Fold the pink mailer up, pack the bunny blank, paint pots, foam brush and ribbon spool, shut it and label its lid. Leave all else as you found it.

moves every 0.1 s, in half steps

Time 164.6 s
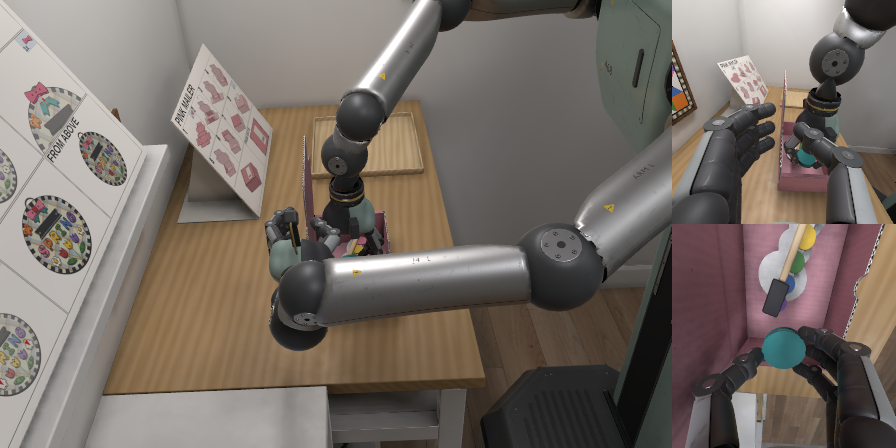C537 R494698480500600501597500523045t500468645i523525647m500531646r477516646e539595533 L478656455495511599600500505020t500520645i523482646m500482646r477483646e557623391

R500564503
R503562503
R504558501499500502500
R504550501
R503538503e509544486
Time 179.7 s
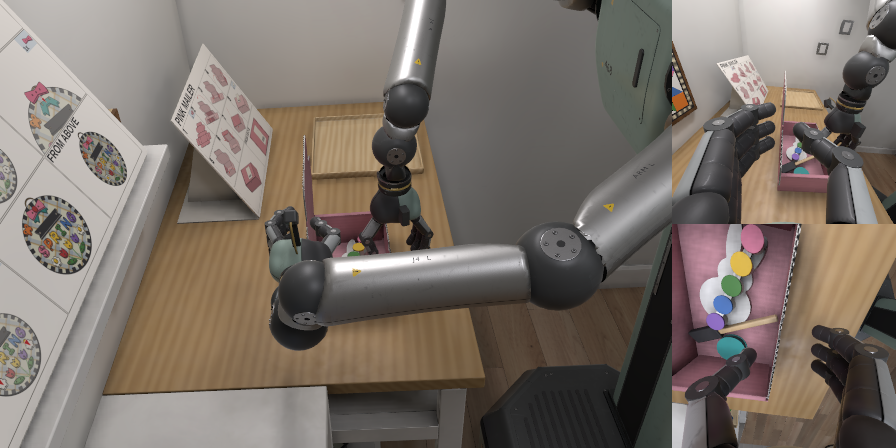C537 R515700494500600501595500530063t500458645i523540646m500540647r477540646e537582549 L478656455495511599600500505020t500520645i523482646m500482646r477483646e557623391

R504542501e492546501
R504540501
R504538501
R503534503
R500532503
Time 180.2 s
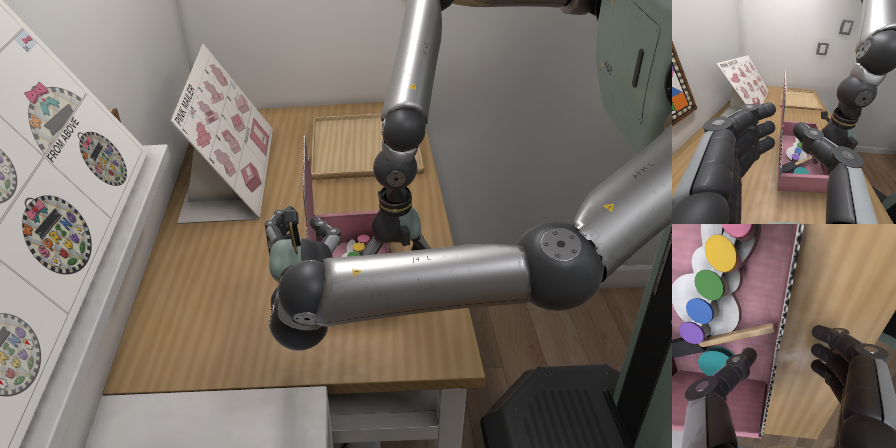C537 R515712494500600500595500530063t500458645i523540646m500540647r477540646e536592548 L478656455495511599600500505020t500520645i523482646m500482646r477483646e557623391

R503530503
R503518503e498524499
hold
R502498501
hold
hold
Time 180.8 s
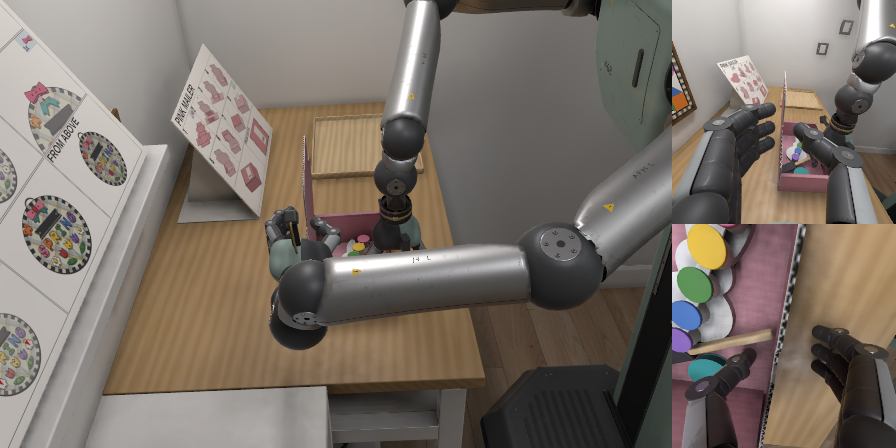C537 R515716494500600500595500530063t500458645i523540646m500540647r477540646e536596548 L478656455495511599600500505020t500520645i523482646m500482646r477483646e557623391

hold
R502498501
R500498500
hold
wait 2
R503498515
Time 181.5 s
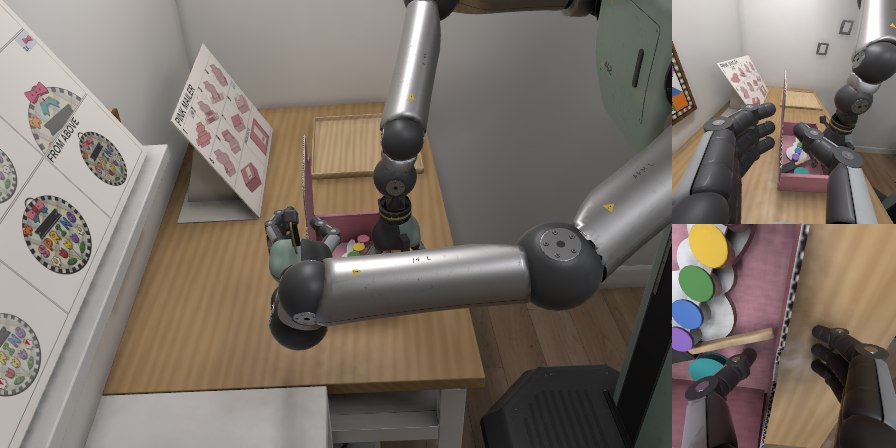C537 R515716493500600500595500530063t500458645i523540646m500540647r477540646e536596548 L478655455495511599600500505020t500520645i523482646m500482646r477483646e557623391

R501498527
R500498528
R501498527
R502498523
R501498521e499512520
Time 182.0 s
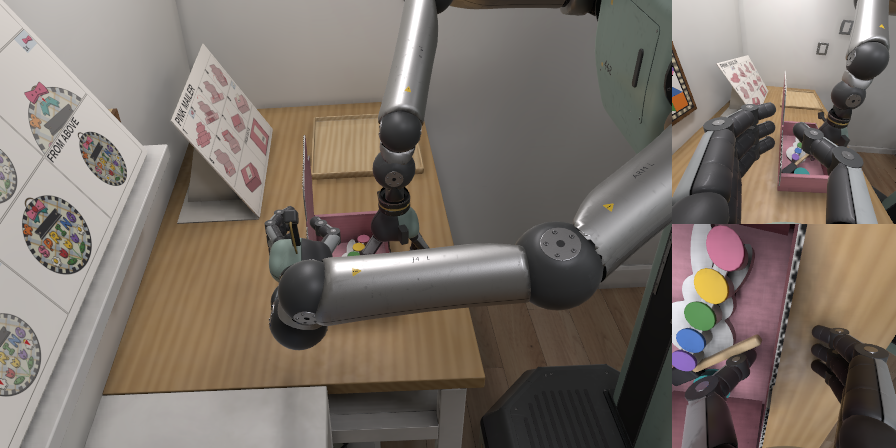C537 R515716500500600500595500530063t500458645i523540646m500540647r477540646e535595553 L478655455495511599600500505020t500520645i523482646m500482646r477483646e557623391

R500498518e499516520
R502498520e499512520
R502486507
R504474498
R503456497
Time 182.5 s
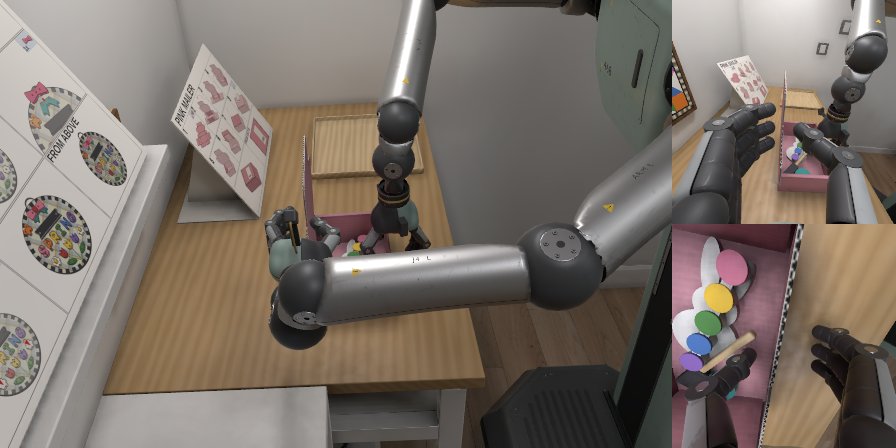C537 R515712502500600500595500530063t500458645i523540646m500540647r477540646e535595558 L478655455495511599600500505020t500520645i523482646m500482646r477483646e557623391

R502446501
R502442504
R501440506
R502440507
R503444505
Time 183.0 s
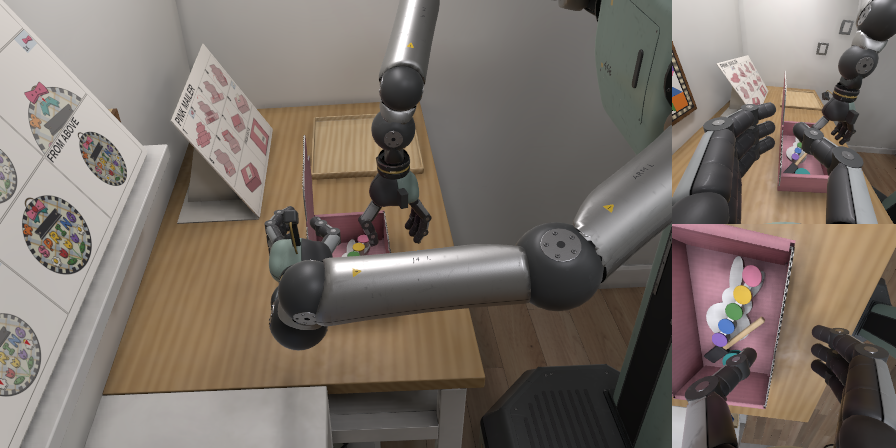C537 R515696503499600500595501530063t500458645i523540646m500540647r477540646e537585562 L478656455495511599600500505020t500520645i523482646m500482646r477483646e557623391

R502466504
R500488503
R502498501
hold
R501498498500504500500t500502500i500498500m500498500r500498500
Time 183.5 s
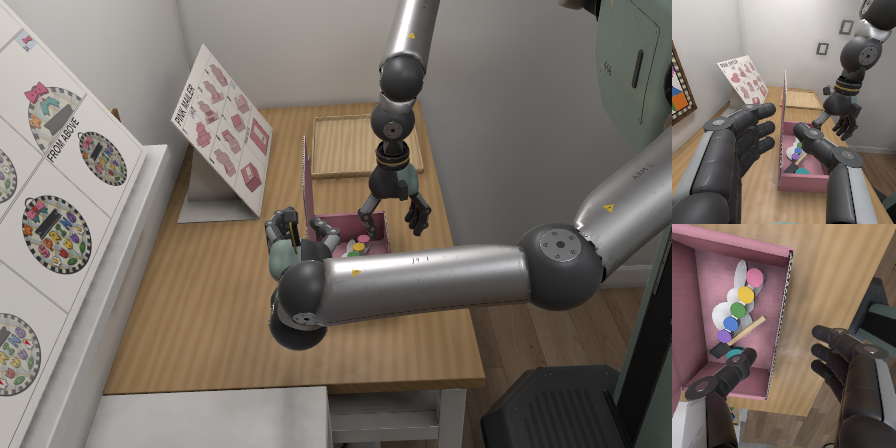C537 R514693503500600500596500529063t500458645i523540646m500540647r477540646e537582563 L478656455495511599600499505020t500520645i523482646m500482646r477483646e557623391

R494494482496528505500t500505500i500495500m500495500r500495500
R486490463492552509500t500509500i500491500m500491500r500491500
R484490456492562509500t500511500i500490500m500490500r500490500
R484490456491564511500t500504500i500498500m500498500r500498500e496516473
R484490456491564511500i500499500m500499500r500499500e497514472
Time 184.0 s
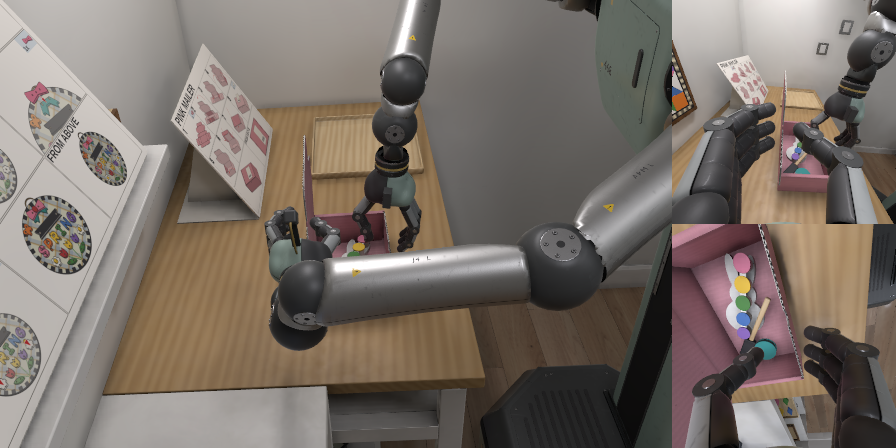C537 R511692494492600496599507485046t500467645i523531646m500531647r477531646e536586559 L478656455495511599600499505020t500520645i523482646m500482646r477483646e557623391

R480490458490564510500t500502500i500498500m500497500r500498500e497518472
R476492460487562510500i500499500m500498500r500499500
R473494460485562509500t500506499i500497500m500497499r500497500
R468498463482562506500t500502500m500498500
R465500464479562506500t500503500m500498500
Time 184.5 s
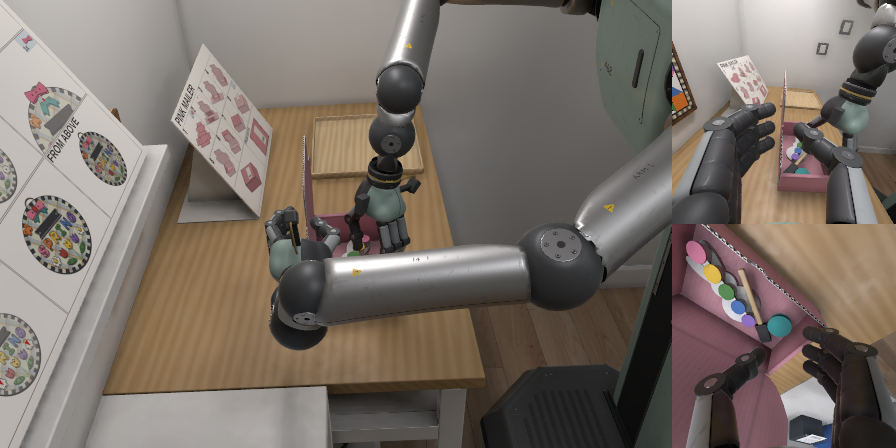C537 R502690481480598491567507426040t500470645i523529646m500528646r477529646e536592553 L478656455495511599600500505020t500520645i523482646m500482646r477483646e557623391

R462500464479560506500t500506499i500497500m500496500r500497500
R460502464478560505500t500501500i500499500m500499500r500499500
R461502465476558507500t500499500m500501500
R463504467478556505500e502528476
R471516476483544504500m500501500e503528474
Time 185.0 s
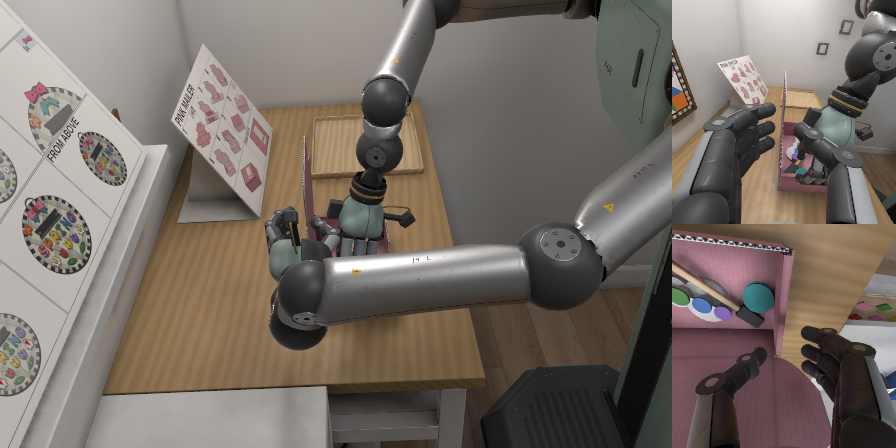C537 R491691471471595486522492403038t500472645i523528646m500528647r477528646e536600548 L478655455495511599600500505020t500520645i523482646m500482646r477483646e557623391

R480528483489528504500e503530477
R488538493493514502500
R493546499
R494550501
R497548500
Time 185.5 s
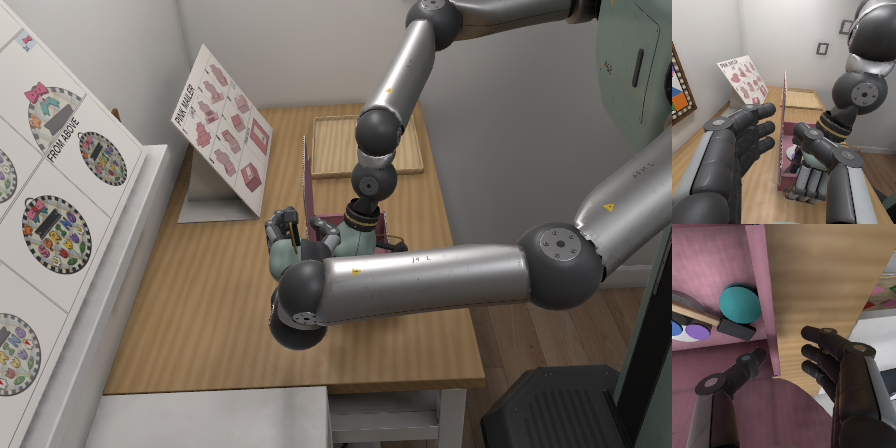C537 R487704469468593485509487401039t500471645i523528646m500528647r477528646e537608544 L478656455495511599600500505020t500520645i523482646m500482646r477483646e557623391

R500526500
hold
hold
hold
R506512502
R510526500
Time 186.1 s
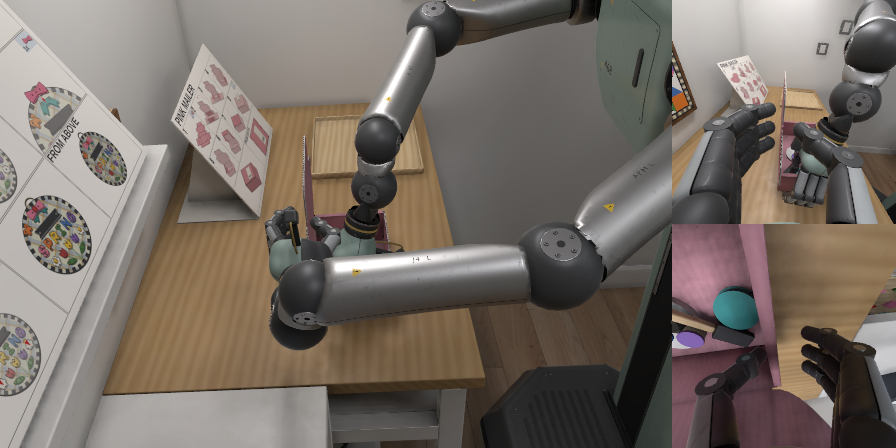C537 R487706468467593485509487401039t500471645i523528646m500528647r477528646e537611543 L478655455495511599600500505020t500520645i523482646m500482646r477483646e557623391

R510530500
R507524501
R504522501
R503518503
R510510503
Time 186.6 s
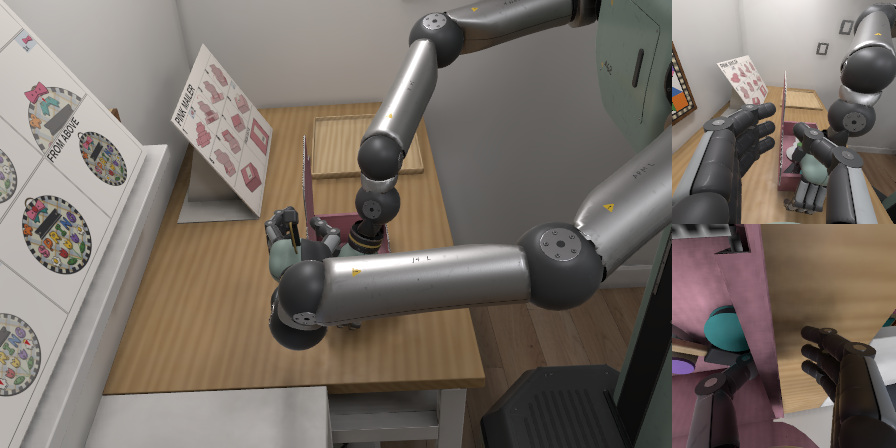C537 R488715468468593485509487401039t500471645i523528646m500528647r477528646e538616542 L478655455495511599600500505020t500520645i523482646m500482646r477483646e557623391

R517502504
R519498505
R519498508
R519498508e498496506
R516496508e498494506
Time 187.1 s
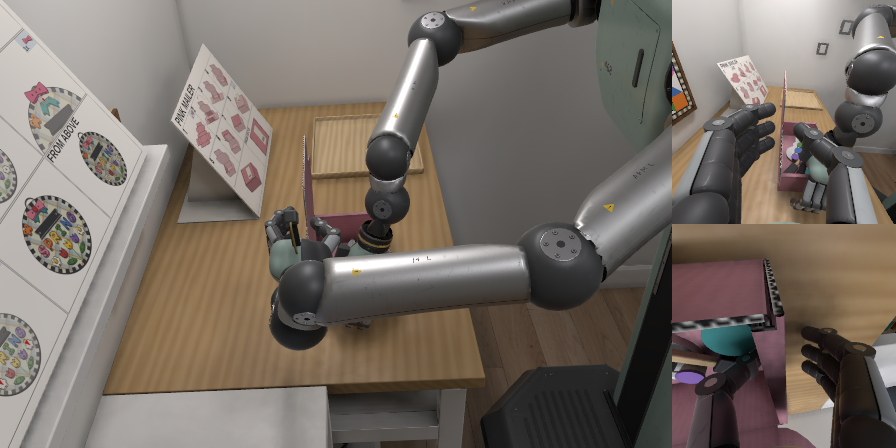C537 R492715469467593485509487401039t500471645i523528646m500528647r477528646e537616544 L478656455495511599600500505020t500520645i523482646m500482646r477483646e557623391

R508486506e499494502
R499472502e498486499
R497456500
R500446500
R503438503
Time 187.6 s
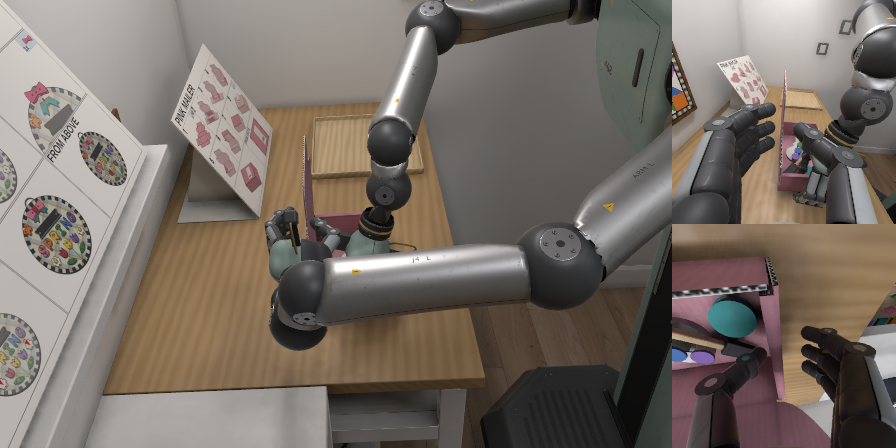C537 R493707470467593485509487401039t500471645i523528646m500528647r477528646e536611546 L478656455495511599600500505020t500520645i523482646m500482646r477483646e557623391

R505436504
R503436503
R502440504
R503464503
hold
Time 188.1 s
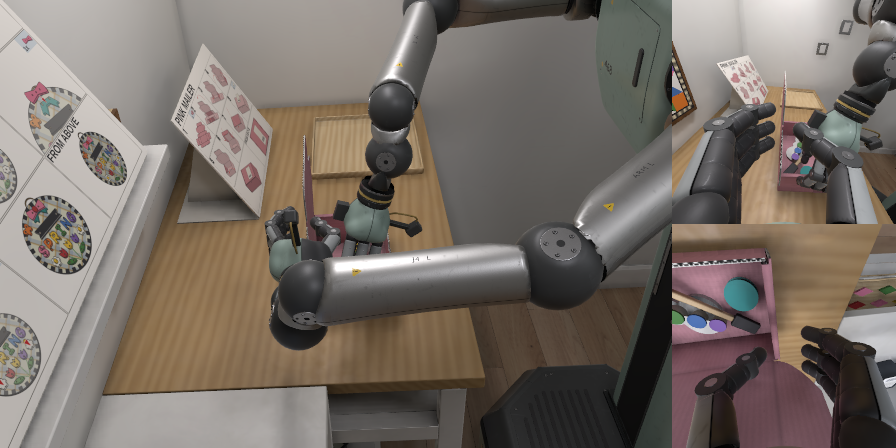C537 R493692470467593484509487401039t500471645i523528646m500528647r477528646e536603549 L478655455495511599600500505020t500520645i523482646m500482646r477483646e557623391

hold
hold
R507480545504470501500t500501500i500499500m500498500r500499500e496474549
R514462587507442501500t500505500i500495500m500495500r500495500e497454604
R513454610507430501500t500508500i500492500r500492500e505452620
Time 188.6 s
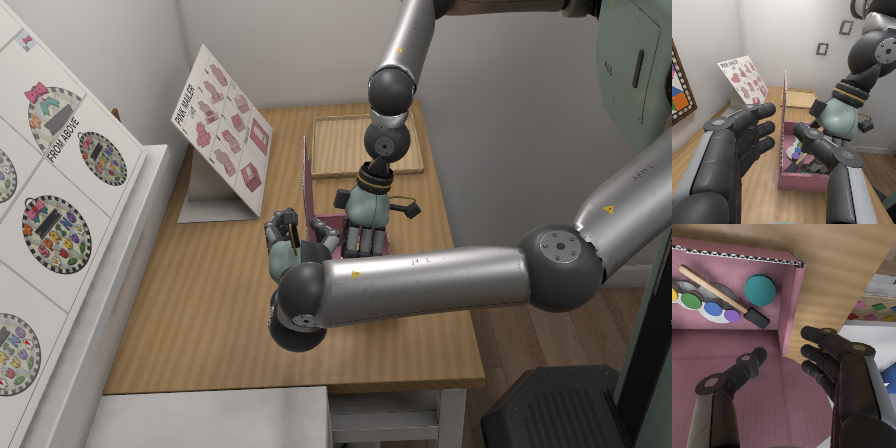C537 R494688478470594481529490405037t500472645i523527646m500526647r477527646e535597560 L478656455495511599600500505020t500520645i523482646m500482646r477483646e557623391

R513456610506430499500t500504500i500495500m500495500r500495500e516458619
R507458604504432501500t500504500i500495500m500495500r500495500e523466610
R502462605500434503500t500504500i500496500m500495500r500496500e533470610
R496464608495436503500t500502500i500499500m500499500r500499500
R491464615492438504500t500506498i500497499m500498499r500497499
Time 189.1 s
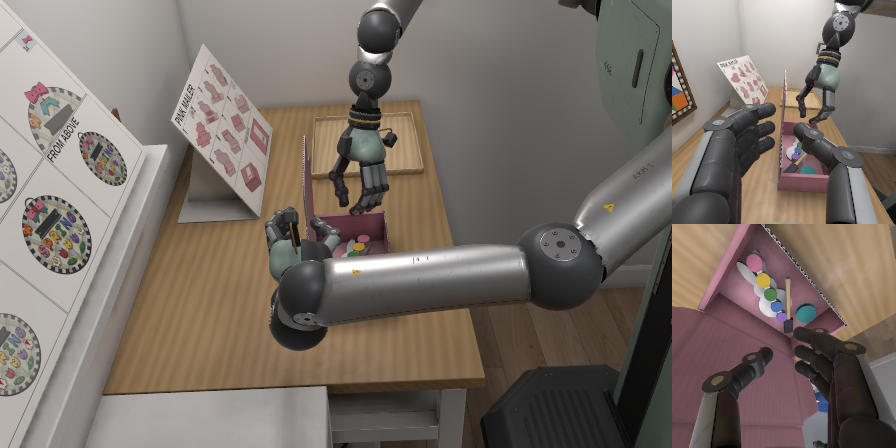C537 R495678504483594470577494437024t500478645i523520646m500520647r477520646e543588592 L478656455495511599600500505020t500520645i523482646m500482646r477483646e557623391

R487466616489440504500t500501500i500499500m500498500r500499500
R483468615488442505500t500502500
R473470605486448507500t500504500i500498500m500497500r500498500e528488539
R463472589486456507500t500499501i500501500m500501500r500501500e513484513
R450476570486466507500t500502500i500498500m500498500r500498500
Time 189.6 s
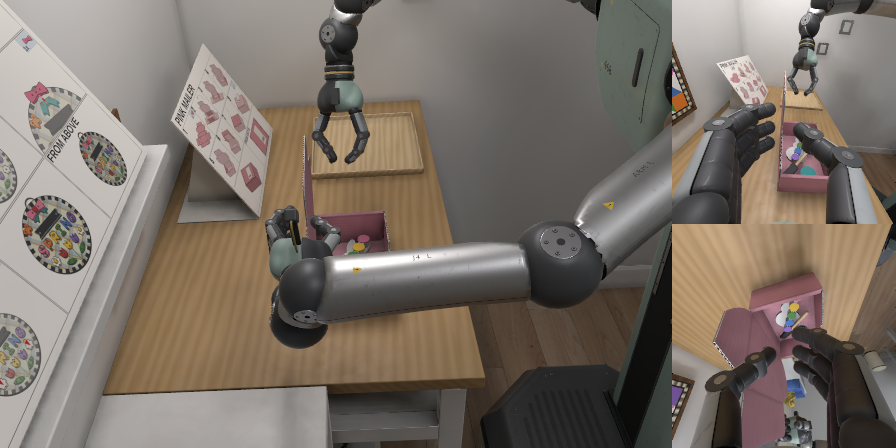C537 R489669536499588453599495489018t500482644i523518646m500517646r477518646e553584609 L478655456495511599600500505020t500520645i523482646m500482646r477483646e557623391

R440480554486476504500t500498500i500500501m500501500r500500501
R432482545486484504500t500499500
R431484536486488507500
R457488521
hold
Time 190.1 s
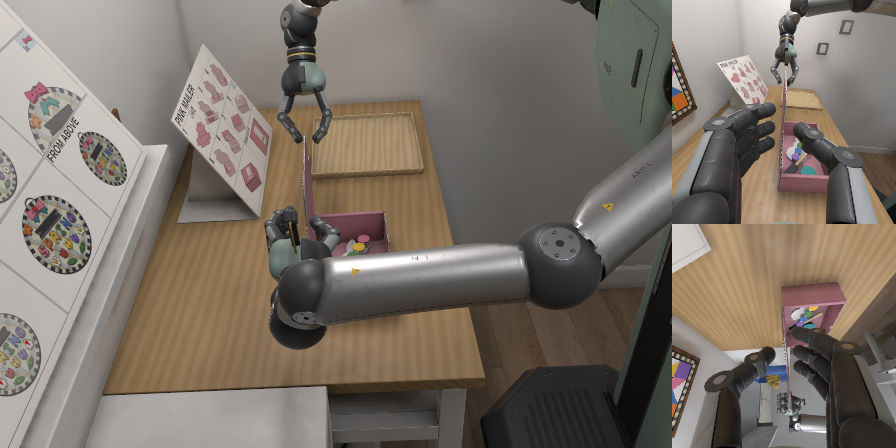C537 R472665547503582443600499505020t500481644i523518647m500518646r477518647e547585600 L477656455495511599600499505020t500520645i523482646m500482646r477483646e557623391

Ri500500499r500500499
hold
hold
hold
R503502500
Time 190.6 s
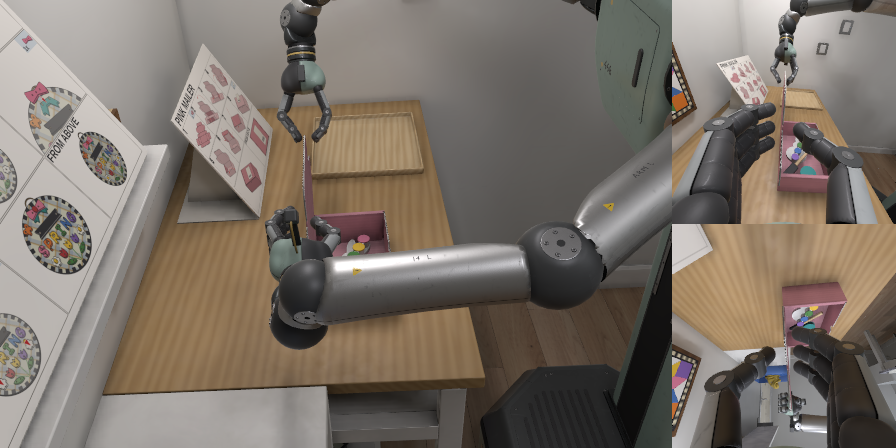C537 R472664547503582443600500504020t500481644i523518646m500518646r477518646e547584600 L478655455495511599600500505020t500520645i523482646m500482646r477483646e557623391

hold
R504500498
hold
R503498500
hold
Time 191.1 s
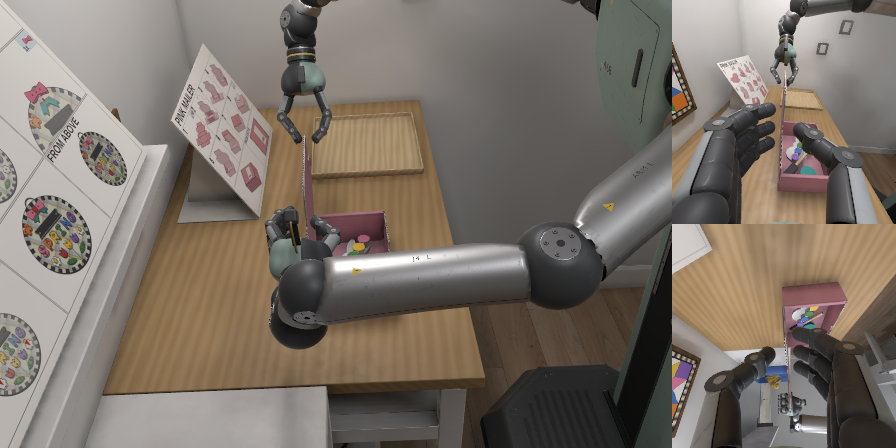C537 R472665547503582443600499504020t500481644i523518646m500518646r477518646e547585600 L478655455495511599600500505020t500520645i523482646m500482646r477483646e557623391

R503504497 L506500515
R506514489 L512502539
R507522482 L514504553
R507528479 L512504554
R505530478 L508502550
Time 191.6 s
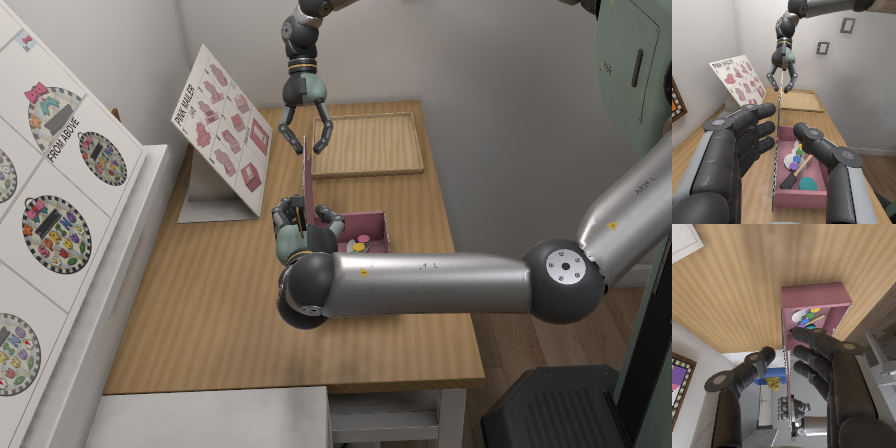C537 R473670543503582443600499504020t500481644i523518646m500518646r477518646e546587600 L479657466495511599600499505020t500520645i523482646m500482646r477483646e559630392

R505534475 L506502546
R504538473 L504502542
R504538473 L503502541
R504526480 L501500530
R503512490 L503498515
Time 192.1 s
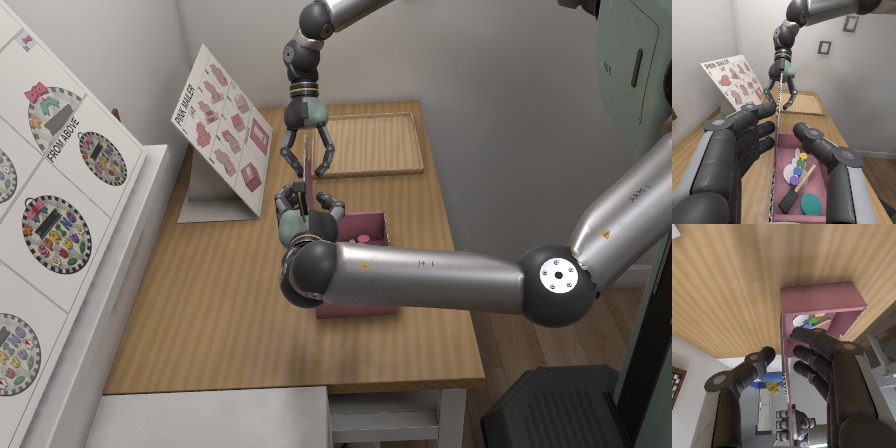C537 R473680536503582443600499504020t500481644i523518646m500518646r477518646e544593597 L479658476495511599600499505020t500520645i523482646m500482646r477482646e559635396

hold
hold
hold
hold
R504496501 L504498501
hold
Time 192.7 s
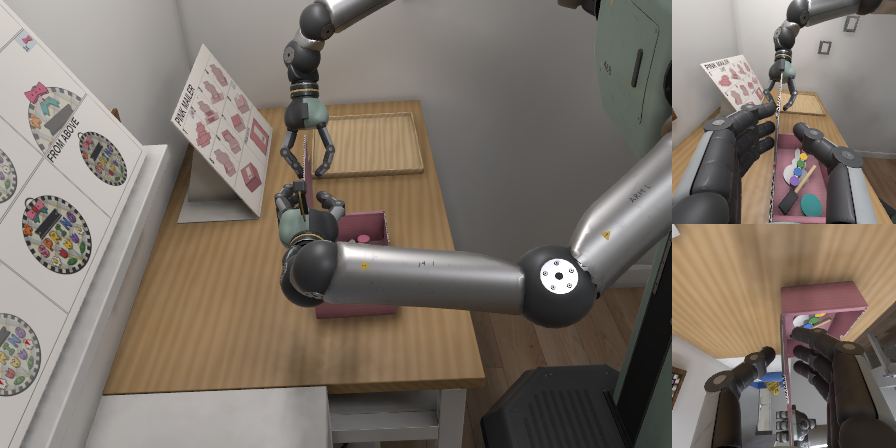C537 R473680536503582443600499504020t500481644i523518646m500518646r477518646e544594597 L479658477495511599600500505020t500520645i523482646m500482646r477482647e559636396

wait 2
Rt500502500i500497500m500497500r500497500 Lt500496500i500503500m500503500r500503500
Rt500504500i500496500m500495500r500496500 L504498501t500495500i500505500m500505500r500505500
Lt500495500
Rt500504500i500496500m500495500r500496500 Lt500495500i500505500m500505500r500505500
Rt500504500i500496500m500495500r500496500 Lt500495500i500505500m500505500r500505500
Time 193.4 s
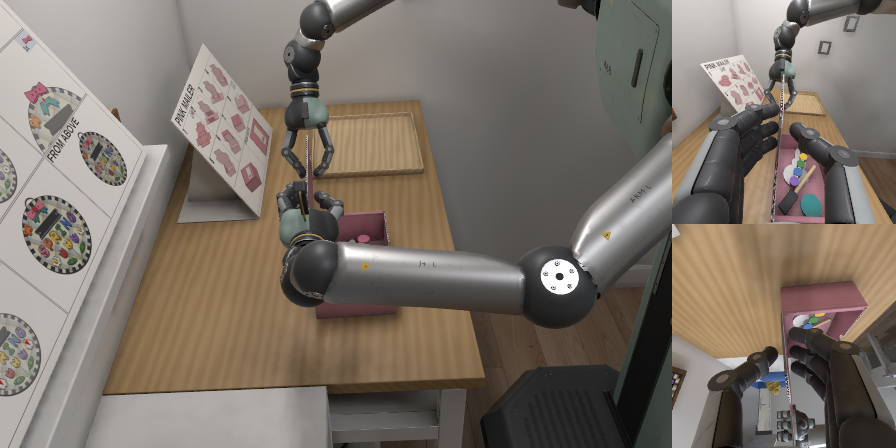C537 R473680536503582443600499504012t500484644i523514646m500514646r477514646e544593597 L479658477495511599600500505012t500516645i523486646m500486646r477486647e559636396

Ri500496500m500495500r500496500 Lt500495500i500505500m500505500r500505500
Rt500504500i500496500m500495500r500496500 Lt500495500i500505500m500505500r500506500
Ri500496500m500495500r500496500 Lt500495500i500505500m500505500r500500499
R502498501t500504501i500496500m500495500r500495500 Lt500495500i500505500m500505500r500499500
Rt500504501i500496500m500495500r500495500 Lt500494497i500503498m500503498r500504498
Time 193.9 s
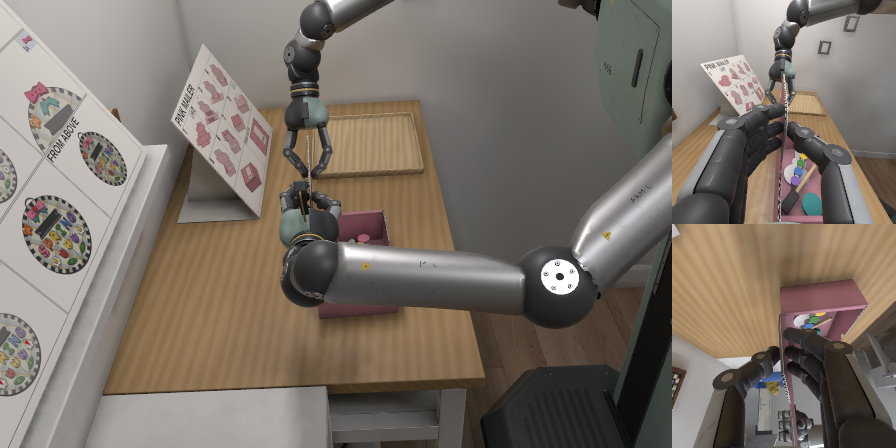C537 R473680536503582443600499504002t500488644i523509646m500508647r477509647e544593597 L479658476495511599600500505001t500510645i523492647m500492647r477491647e559636396

Rt500499500i500498500m500499499r500499500 Lt500482490i500509495m500509495r500512496
Rt500511494i500495498m500493497r500494497 Lt500472481i500515492m500516492r500518493
Rt500523486i500489495m500487493r500488494 Lt500470479i500516492m500517491r500518492
Rt500531479i500485491m500482490r500483491 Li500517492m500518492
Rt500529481i500486492 L508498499500500516500m500517491
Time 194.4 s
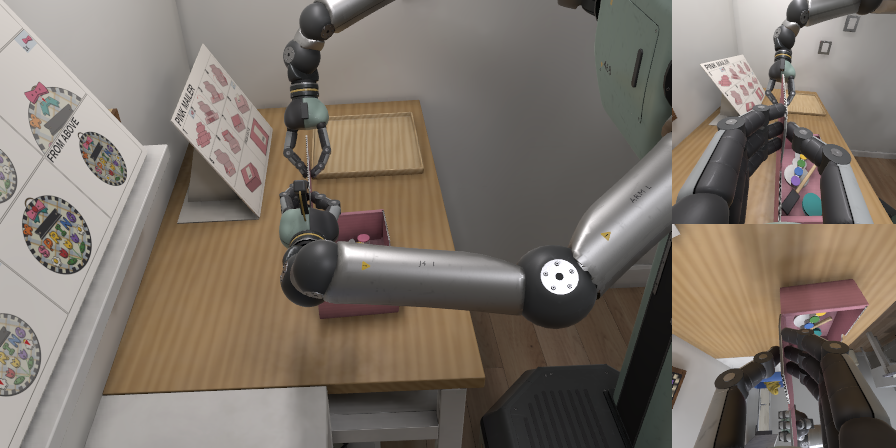C537 R473680536503582443600499504000t500491644i523505646m500506646r477507646e544593597 L479658477495511599600500505000t500508644i523493646m500493646r477493646e559636396

Ri500485492m500482491r500483492 L513500500498500543500
L516500500497500560500
Ri500485493 L518502500496500564500
L518504500497500567500
L520508498497500567500i500520490r500514493
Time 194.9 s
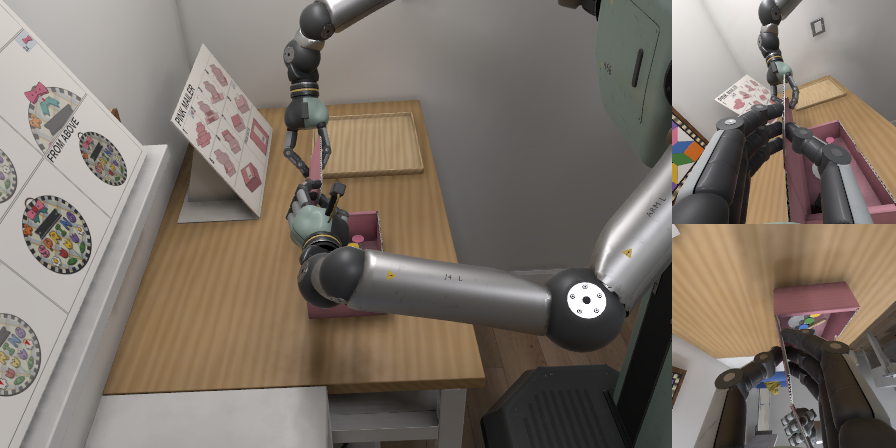C537 R473680536503582443600500504000t500492643i523505645m500506646r477507646e544594597 L483658477489510599587550505000t500508644i523491647m500493646r477496646e567640390

L521510499497500567500
R503498500500500500500 L520512501497500567500e522504479
Rt500527483r500482491 L520514501497500567500
L518516500495500569500
L514518501495500569500
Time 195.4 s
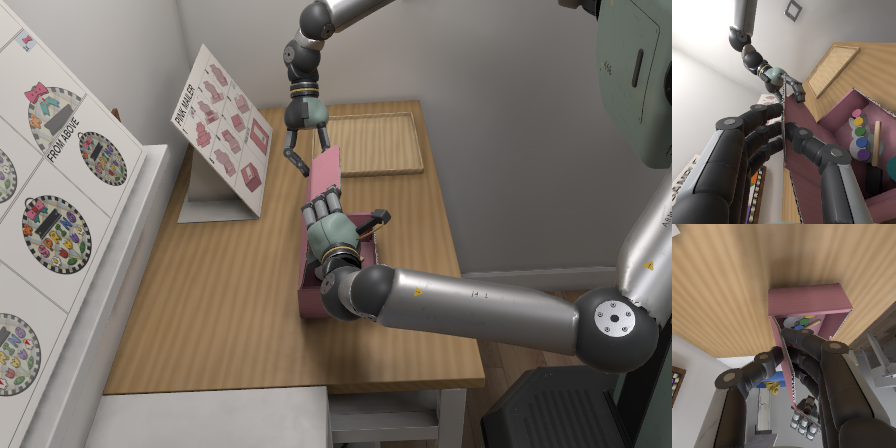C537 R473679536503582443600500505000t500492643i523505646m500506646r477508646e544594597 L487662477485504599541591502000t500508644i523491647m500493646r477496645e574643384

R503498503 L512518502495500569500i500522489m500517492r500512494
L508520499497498567500
L506520499497498567500
L503522500497500570500
L500520500495500569500
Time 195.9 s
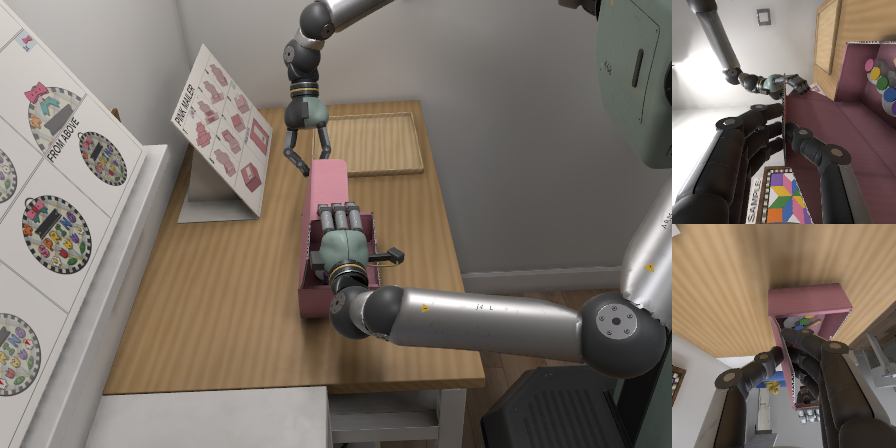C537 R473679536503582443600500504000t500492643i523505646m500506646r477507646e544593597 L489668477485497599479598499000t500508644i523491647m500493646r477496646e575644384

L498520499495498569500
L496520499497498567500
L497516500498498553500
Rm500481490r500481490 L500506500498498527500
hold
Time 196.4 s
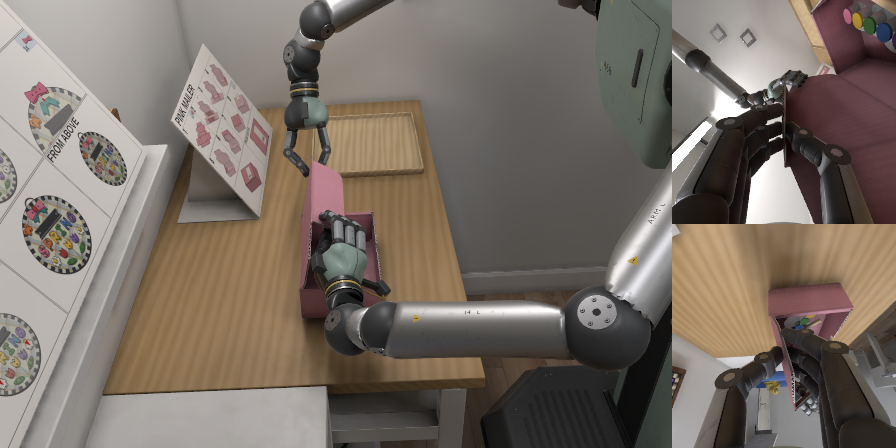C537 R473679536503582443600500505000t500492643i523505646m500506646r477507646e544593597 L488673477487493599435576497000t500508644i523491647m500493646r477496646e573644386

hold
L507490498500500474500t500477487i500517493m500513494r500509496
L508482499502500450500t500492496i500506498m500504498r500503499
L508480499503498440500t500501500i500499500m500499500r500499500
L510480500503498440500
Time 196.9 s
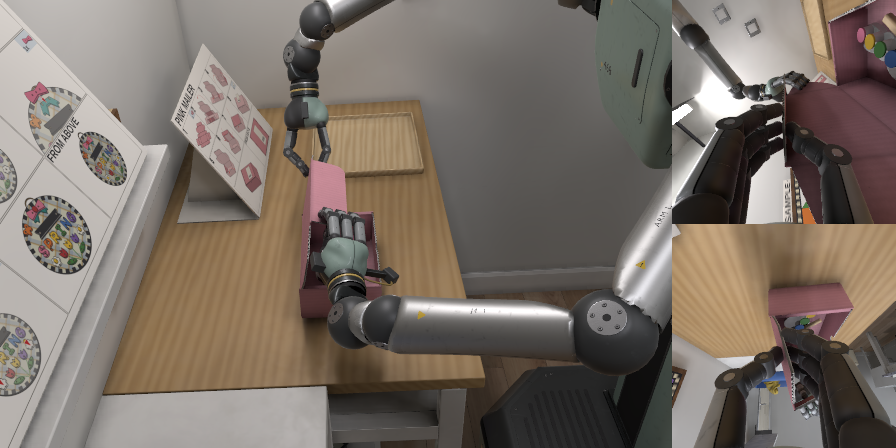C537 R473679536503582443600500504000t500492643i523505646m500506646r477507646e544593597 L488670477485496599461592498000t500509645i523490647m500492646r477495646e575644384

L510480500503500440500m500499500r500499500
L507482501503500440500t500500499i500500499r500499500e498494496
L503482500503500440500t500502499i500498499m500497499r500497499
L501480498503500440500t500507500i500494500m500493500r500491500
L500482497502500444500t500510500i500492500m500489500r500487500
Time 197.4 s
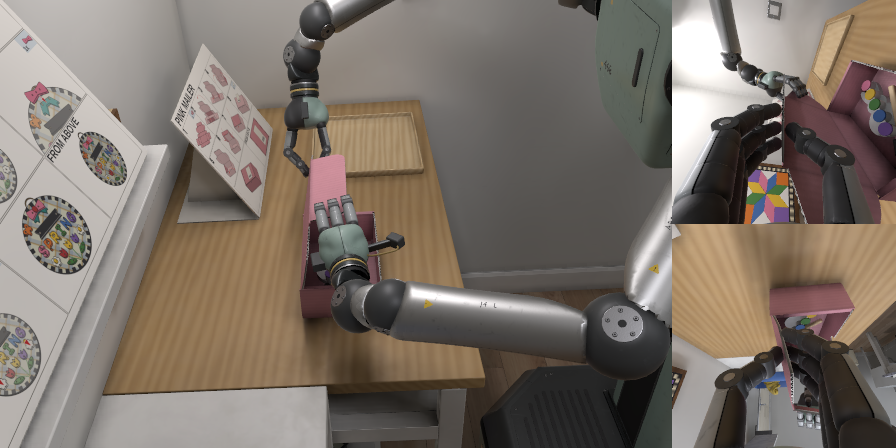C537 R473680537503582443600499504000t500492643i523505646m500506646r477507646e544593597 L489666477484502599517599501005t500512644i523487646m500489646r477491646e577644383

L502482491502502450500i500494500m500493500r500488500
L504484473502502466500t500505501i500498500r500495501
L507488454500502484500
L505490444492506506500
Rt500526484 L500490446484510529500
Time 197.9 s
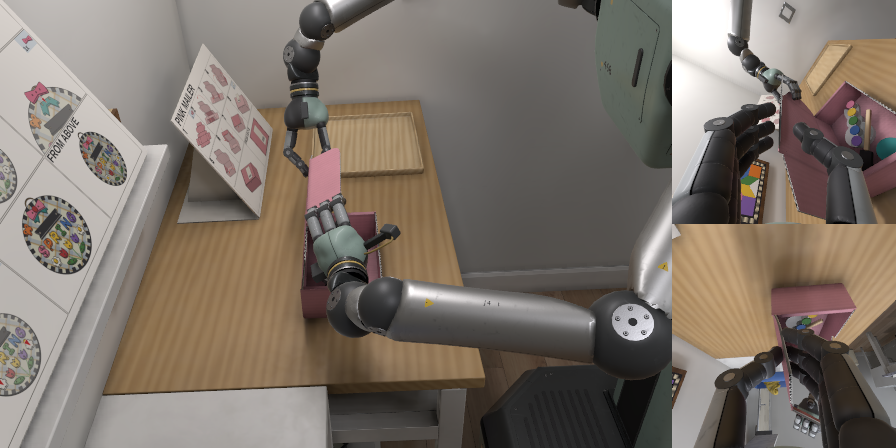C537 R473679536503582443600499504000t500492643i523506646m500506646r477507646e544593597 L490663468487507599540592499020t500520645i523482647m500482646r477481647e577639380

L496490455475518546500
L491488464467522559500
L488486467465524564500
L491490467463526563500
L491488470463528563500
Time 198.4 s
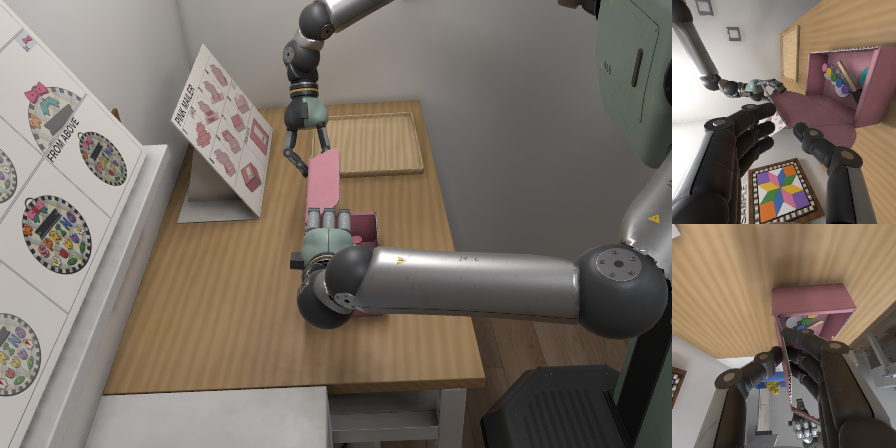C537 R473680536503582443600499504000t500492643i523506646m500506646r477506646e544593597 L487661457497531595485594469020t500520645i523482647m500482646r477481647e568618378

L491492477466530563500
L491498485469534560500
L490502490469538557500
L491504495467542556500
L493506499467544553500
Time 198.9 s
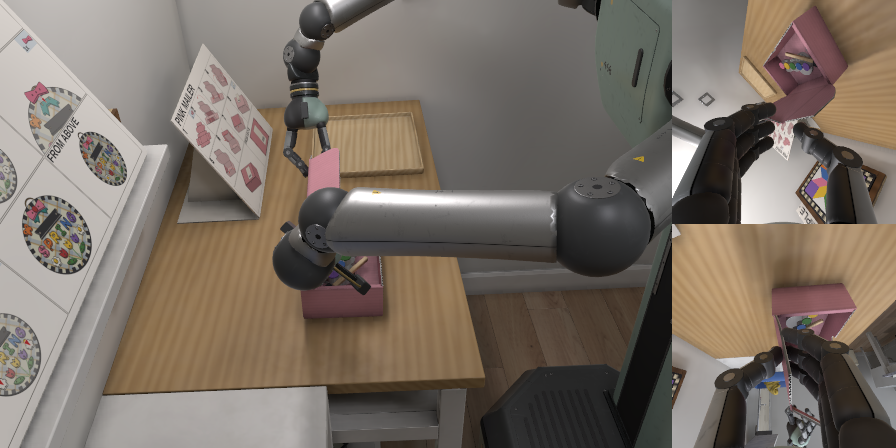C537 R473679536503582443600499504000t500492643i523506646m500506646r477506646e544593597 L484662452502558581427557461020t500520645i523482647m500482646r477481647e561600382

Ri500484491 L493508502467546553500
L493510502468546554500
L495510503470546553500
L495510503471544548500
L497506503480528530500
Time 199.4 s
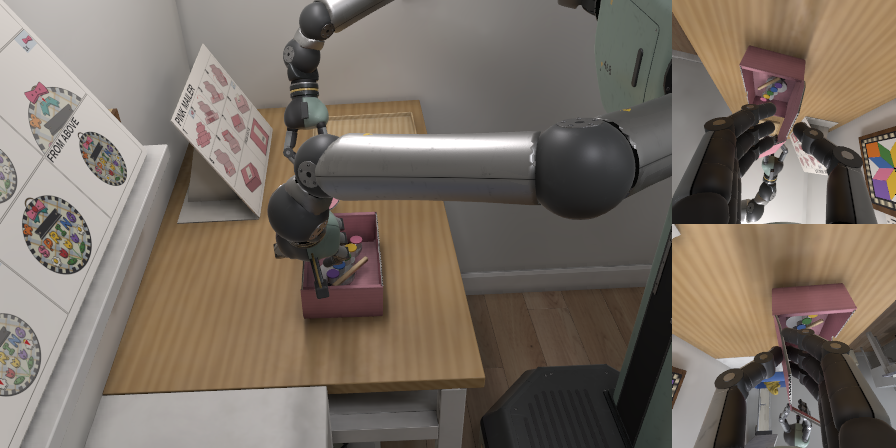C537 R473679536503582443600499504000t500492643i523506646m500506646r477506646e544593597 L481665451499578562401510487020t500520645i523482647m500482646r477481647e557588388

hold
L503498500
hold
L502500501
L498512512
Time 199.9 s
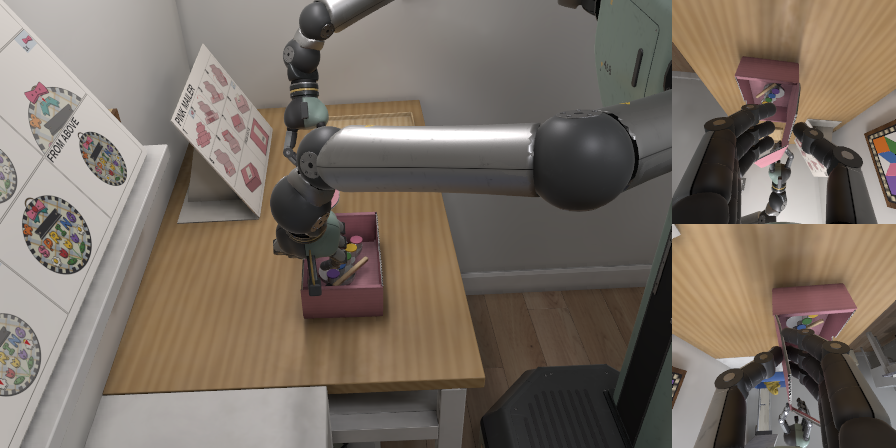C537 R473679536503582443600499504000t500492643i523506646m500506646r477506646e544593597 L481666451497581558400500495020t500520645i523482647m500482646r477481647e557587388

R503498500 L493524521
L492530525
L494532523
L492530522
L492530522e480514530
